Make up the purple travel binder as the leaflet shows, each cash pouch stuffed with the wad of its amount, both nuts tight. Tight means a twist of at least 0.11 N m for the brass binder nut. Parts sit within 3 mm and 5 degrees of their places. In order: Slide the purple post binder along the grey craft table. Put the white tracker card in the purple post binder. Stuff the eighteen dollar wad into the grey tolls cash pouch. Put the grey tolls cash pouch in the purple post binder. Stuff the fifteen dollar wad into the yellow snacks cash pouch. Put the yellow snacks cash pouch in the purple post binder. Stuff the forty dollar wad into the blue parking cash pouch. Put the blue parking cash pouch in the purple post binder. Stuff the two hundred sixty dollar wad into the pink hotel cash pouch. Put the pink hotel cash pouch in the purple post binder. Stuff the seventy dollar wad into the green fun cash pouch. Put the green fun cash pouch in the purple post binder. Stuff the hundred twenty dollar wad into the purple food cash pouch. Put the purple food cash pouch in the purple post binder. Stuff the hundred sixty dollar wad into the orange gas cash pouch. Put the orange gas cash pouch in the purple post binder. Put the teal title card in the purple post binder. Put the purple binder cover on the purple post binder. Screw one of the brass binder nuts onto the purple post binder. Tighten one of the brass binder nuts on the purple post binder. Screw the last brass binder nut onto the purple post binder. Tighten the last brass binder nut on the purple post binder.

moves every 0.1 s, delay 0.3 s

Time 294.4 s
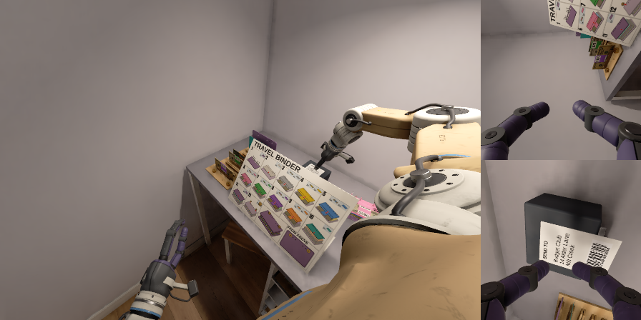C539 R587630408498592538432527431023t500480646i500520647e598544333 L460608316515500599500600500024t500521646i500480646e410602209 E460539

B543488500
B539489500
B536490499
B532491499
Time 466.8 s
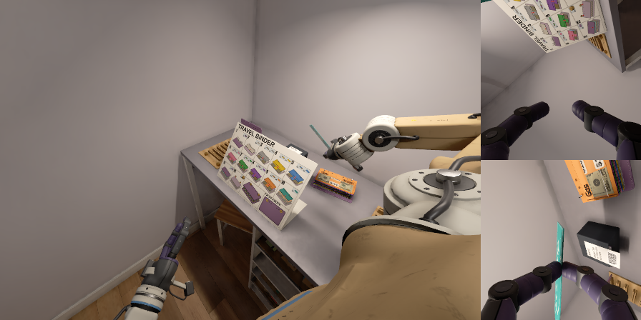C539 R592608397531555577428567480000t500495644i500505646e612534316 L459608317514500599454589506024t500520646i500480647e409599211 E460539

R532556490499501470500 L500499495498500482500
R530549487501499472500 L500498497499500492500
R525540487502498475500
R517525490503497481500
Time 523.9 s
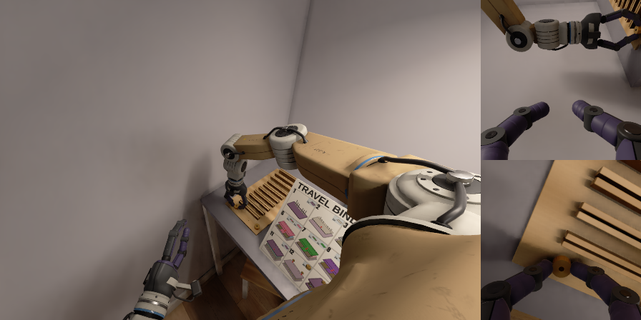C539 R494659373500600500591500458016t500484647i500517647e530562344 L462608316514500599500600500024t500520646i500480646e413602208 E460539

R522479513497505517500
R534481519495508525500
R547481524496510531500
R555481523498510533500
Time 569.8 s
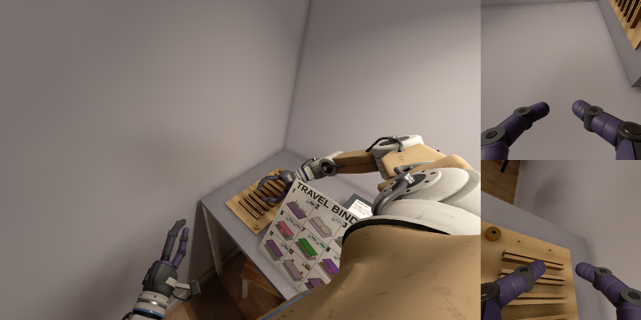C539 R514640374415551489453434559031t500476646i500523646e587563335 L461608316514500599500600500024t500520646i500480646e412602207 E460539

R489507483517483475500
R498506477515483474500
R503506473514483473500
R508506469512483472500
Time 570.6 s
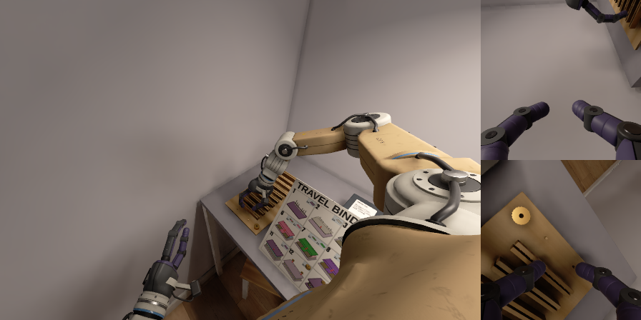C539 R508649360472596495404472497031t500476646i500523646e572554346 L461608316514500599500600500024t500520646i500480646e412602208 E460539

R507502484503494489500
R503501491501498494500
R501499495
hold
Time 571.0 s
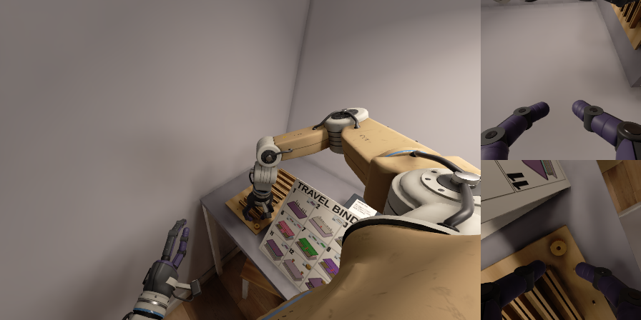C539 R515650350498600500402498481031t500476646i500523646e562553348 L461608316514500599500600500024t500520646i500480646e413602208 E460539

R499498498500500500500
R499499498
R499504497
R500509497
R499513497
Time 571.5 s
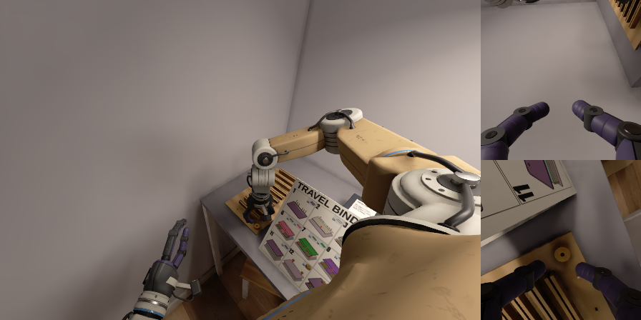C539 R515651350500600500402500480031t500476646i500523646e560554348 L461608316514500599500600500024t500520646i500480646e412602208 E460539

R499514497
R500513497
R500510498
R500506498
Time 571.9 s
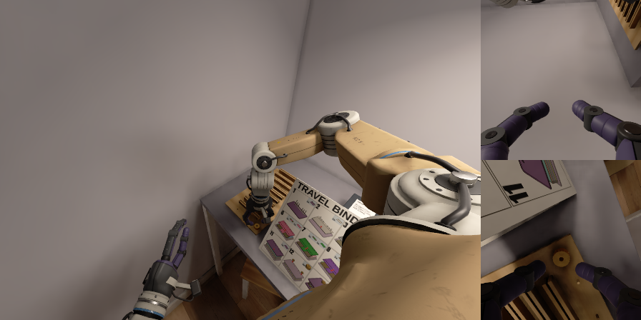C539 R514655349500600500402500480031t500476646i500523646e559557348 L461608316514500599500600500024t500520646i500480646e412602208 E460539

hold
hold
hold
Rt500505500i500496500
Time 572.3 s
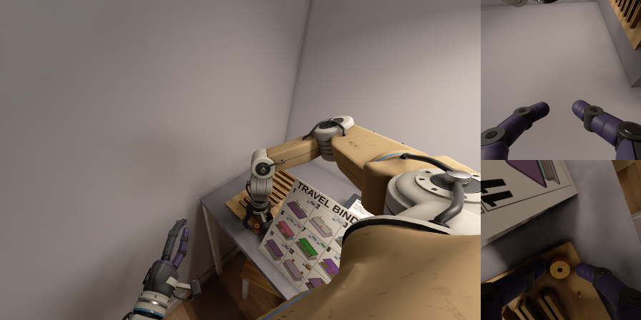C539 R514659349500600500402500480031t500476646i500523646e558559347 L461608316514500599500600500024t500520646i500480646e412602208 E460539

hold
Rt500505500
Rt500505500i500496500
Rt500504500i500496500
Rt500505500i500496500
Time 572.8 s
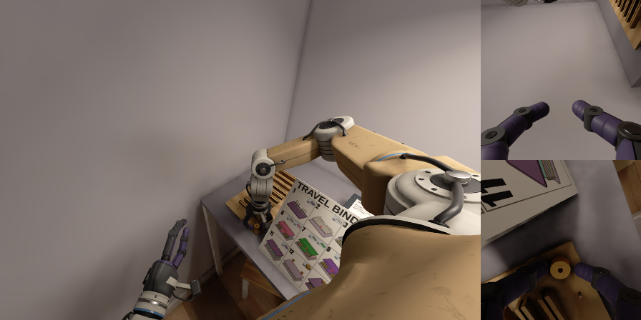C539 R514659349500600500402500480023t500480646i500520646e558558347 L461608316514500599500600500024t500520646i500480646e412602208 E460539

Rt500501500i500499500
Rt500505498i500492497
Rt500510496i500485494
Rt500513494i500481492
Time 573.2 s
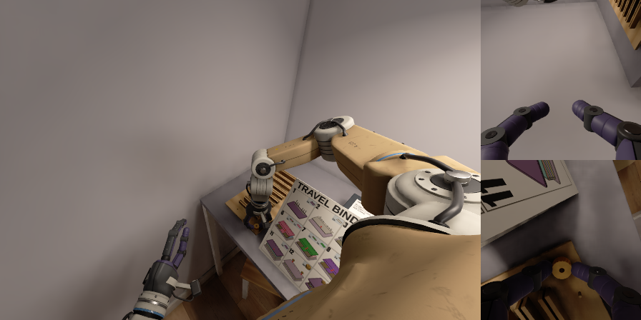C539 R514659349500600500402500480017t500484646i500518647e558558347 L461608316514500599500600500024t500520646i500480646e412602208 E460539

Rt500512495
Rt500512495i500482493
hold
hold
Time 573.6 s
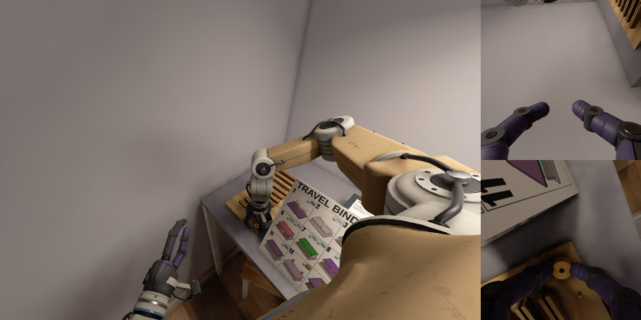C539 R514659349500600500402500480014t500485645i500516646e558558347 L461608316514500599500600500024t500520646i500480646e412602208 E460539

R500492499
R499485500499500501500
R497479505497500504500
R494477512495500508500
R491476527491499515500
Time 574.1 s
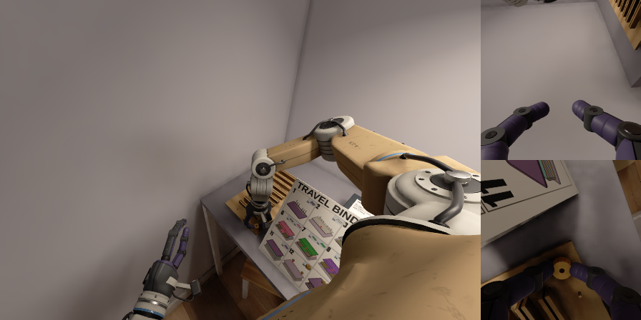C539 R515658349500600500402500480014t500485645i500516646e559557347 L461608316514500599500600500024t500520646i500480646e412602208 E460539

R490476539489499523500
R500474547493499530500
R515475546500499532500
R536478540509498529500
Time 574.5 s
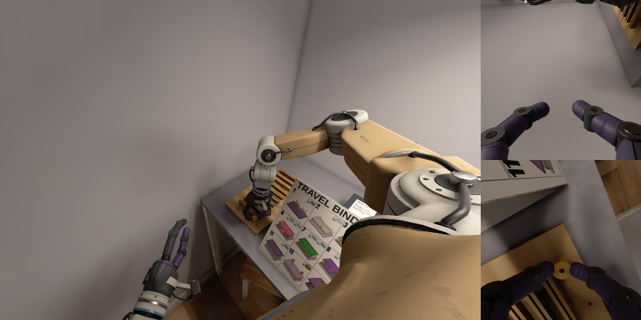C539 R511649357484598490403483480014t500485645i500516646e568553347 L461608316514500599500600500024t500520646i500480646e412602208 E460539

R551482530516498523500
R562486520521497516500
R565490511523495509500
R566493504524493502500
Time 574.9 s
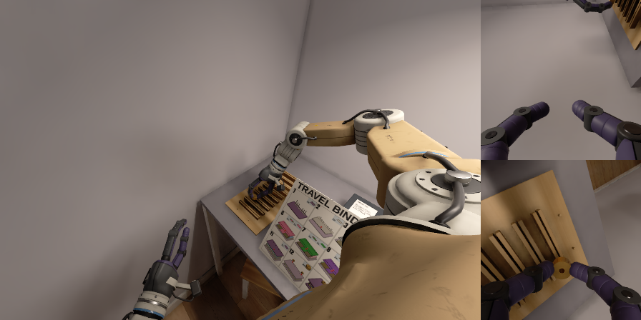C539 R519640375447584492419447476014t500485645i500516646e588550339 L461608315514500599500600500024t500520646i500480646e412602207 E460539

R565495499524492498500
R564497495523489495500
R566497493522487492500
R567497490522484489500e516486481
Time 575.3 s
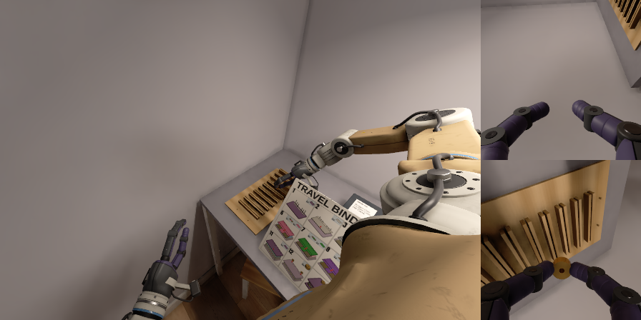C539 R545636381438577514427451452014t500485645i500516646e604543327 L461608316514500599500600500024t500520646i500480646e411602208 E460539

R564497488521481487500e512489483
R561497487520478486500
R556497486518477485500
R552497485517475485500
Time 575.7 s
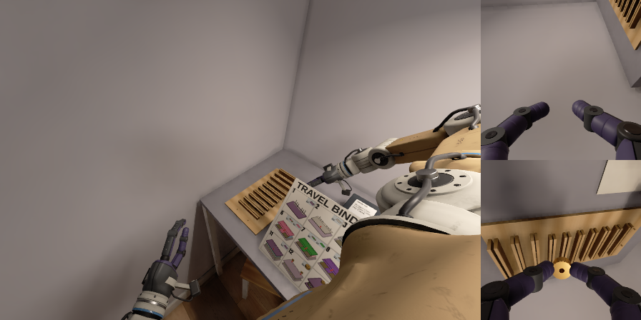C539 R573636378444578526436479426014t500485645i500516646e611537318 L461608316514500599500600500024t500520646i500480646e411602208 E460539

R547496485516474485500
R542496485514473485500
R539496485512472485500
R535495485511472485500
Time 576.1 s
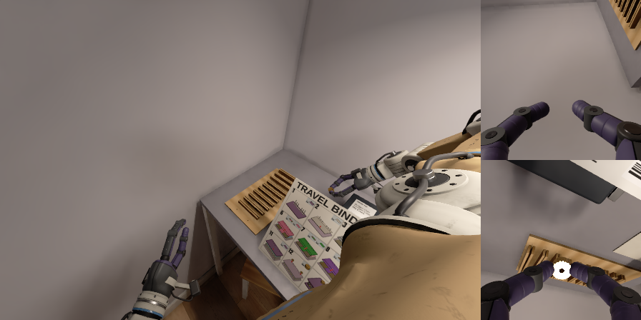C539 R596635373451582529465512407014t500485645i500516646e612533315 L461608316514500599500600500024t500520646i500480646e411602208 E460539

R532495485510471485500
R528495485509471486500
R526495485508470486500
R523494485506469486500
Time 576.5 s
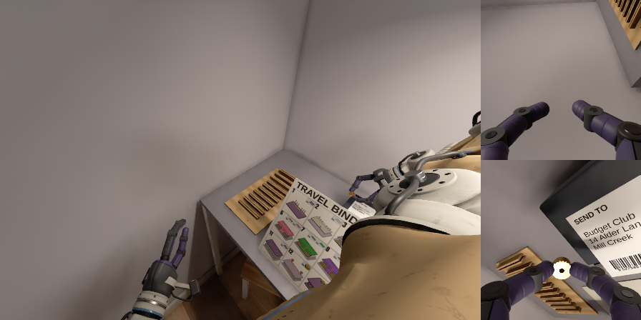C539 R613634367458587526509532406014t500485645i500516646e612532316 L461608316514500599500600500024t500520646i500480646e411602208 E460539

R520494486505469486500
R517494486504469487500
R515493486503469488500
R512492487502469488500
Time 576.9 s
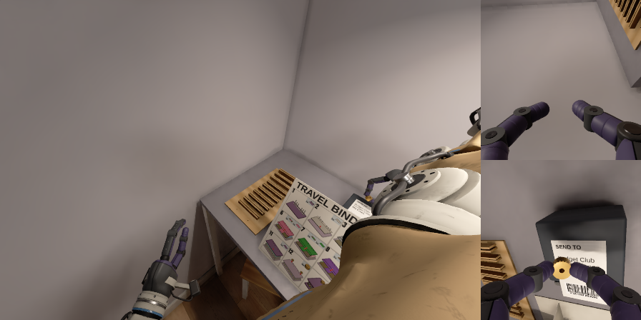C539 R624633362467593518555535424014t500485645i500516646e610530318 L461608316514500599500600500024t500520646i500480646e411602208 E460539

R511493487501469488500
R508494487500470489500
R507494489500473490500
R504495492500481493500
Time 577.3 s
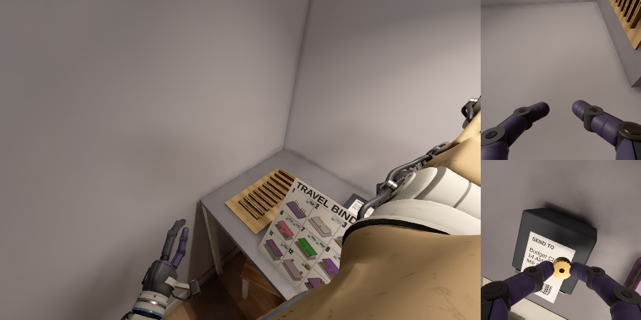C539 R630631357478597510587524458014t500485645i500516646e606525322 L461608316514500599500600500024t500520646i500480646e411602208 E460539

R503496494500488496500
R501497496500495498500
hold
R500498498500500500500
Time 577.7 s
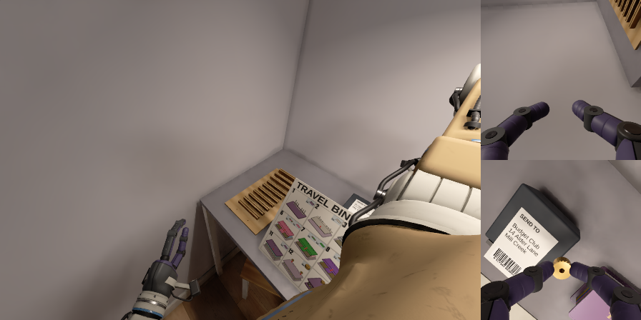C539 R633629353488599504599512490014t500485645i500516646e602522325 L461608316514500599500600500024t500520646i500480646e411602208 E460539

hold
hold
hold
B493500500
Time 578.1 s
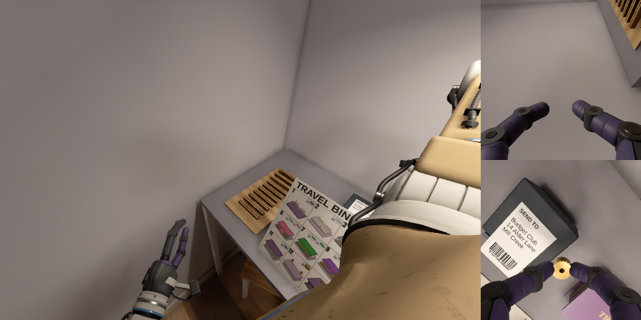C539 R634629352489599504599511493014t500485645i500516646e602521325 L461608316514500599500600500024t500520646i500480646e411602208 E460539

B479500500
B465500501
B452500501
B444501501
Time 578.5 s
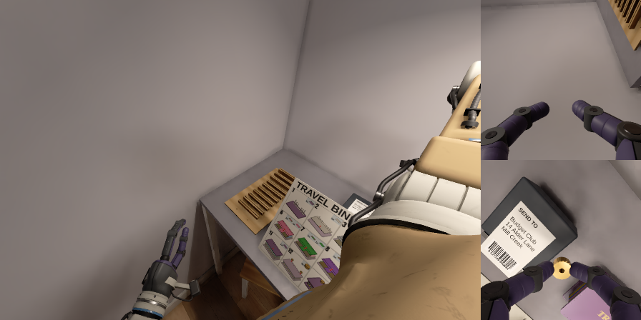C539 R634629352489599503599511493014t500485645i500516646e604521323 L461608315514500599500600500024t500520646i500480646e413602206 E460539

B439501501
B439500502
B443500502
B452500501
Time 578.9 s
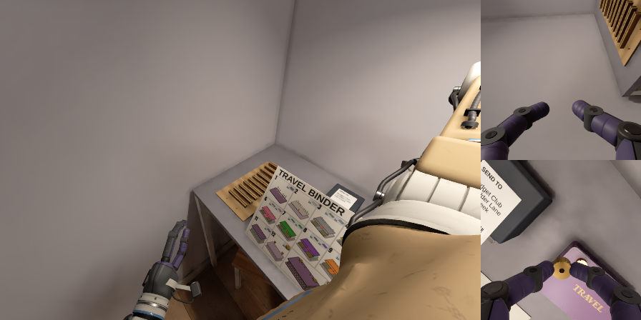C539 R634629352489599504599512493014t500485645i500516646e602521325 L461608315514500599500600500024t500520646i500480646e411602208 E460539

B463500500
B477500500
hold
hold
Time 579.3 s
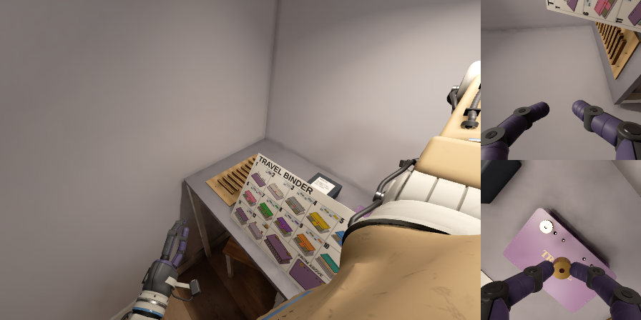C539 R633629353488599504599512493014t500485645i500516646e601521326 L460608316514500599500600500024t500520646i500480646e410602209 E460539

hold
hold
hold
hold
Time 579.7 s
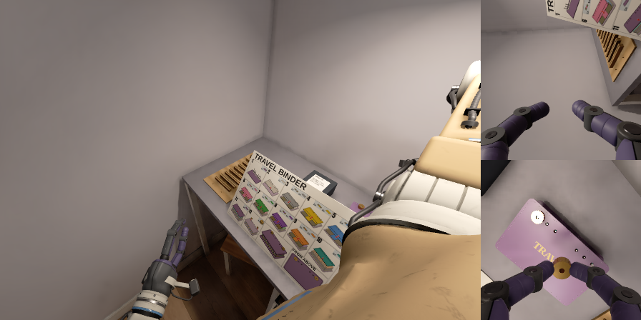C539 R634629352489599503599511493014t500485645i500516646e602521325 L461608316514500599500600500024t500520646i500480646e412602207 E460539

hold
hold
hold
hold
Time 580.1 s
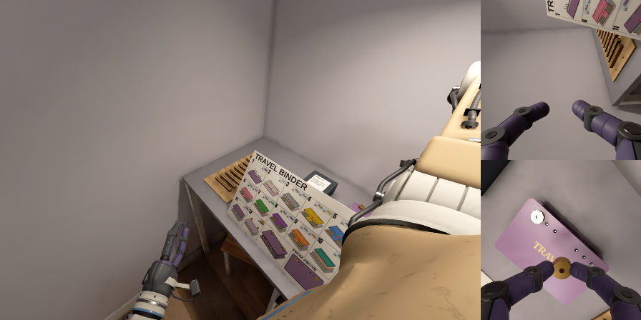C539 R634629353489599504599512493014t500485645i500516646e602521325 L461608316514500599500600500024t500520646i500480646e411602208 E460539

R504496493500498500500
R508496487500495501500
R514505478505488500500
R517517473509482498500
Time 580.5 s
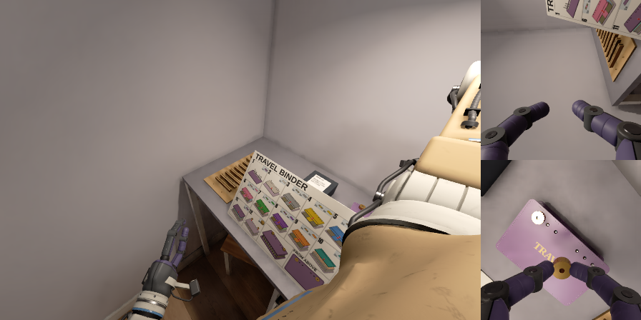C539 R634629352489599503599511494014t500485645i500516646e602521325 L461608316514500599500600500024t500520646i500480646e411602208 E460539

R518525477505479494500
R517527487498479490500
R513519494494484491500
R508508497495490494500
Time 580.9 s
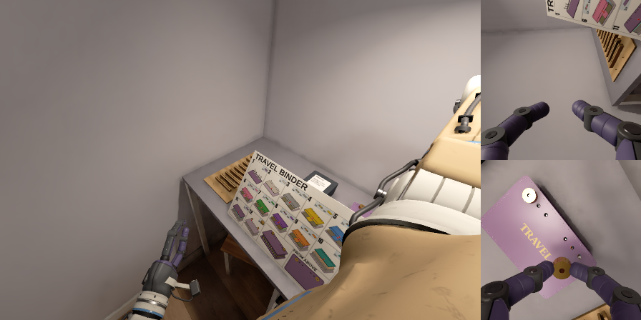C539 R641635343491599508598508517014t500485645i500516646e605528323 L461608316514500599500600500024t500520646i500480646e411602208 E460539

R503502498497496496500
R501499498499499498500
hold
hold
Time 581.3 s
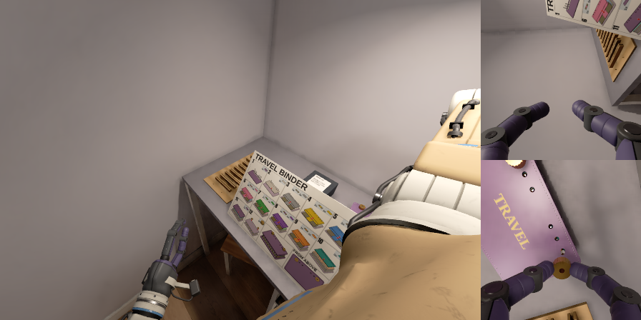C539 R645641342499600500594501533014t500485645i500516646e605531325 L461608316514500599500600500024t500520646i500480646e411602208 E460539

R499502500
R499506501
R499510501
R498510500
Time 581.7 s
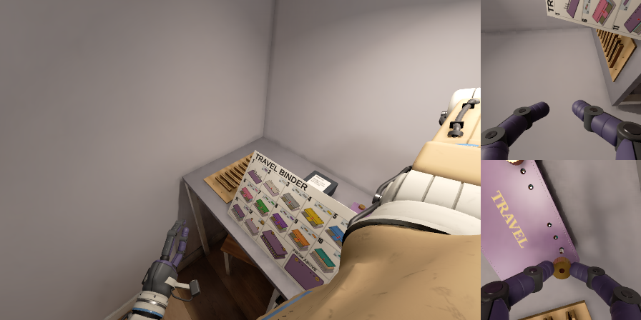C539 R645641342500600500594500533014t500485645i500516646e605532325 L461608316514500599500600500024t500520646i500480646e411602208 E460539

R499508500500500499500
R499505499
R499504499
R500503498
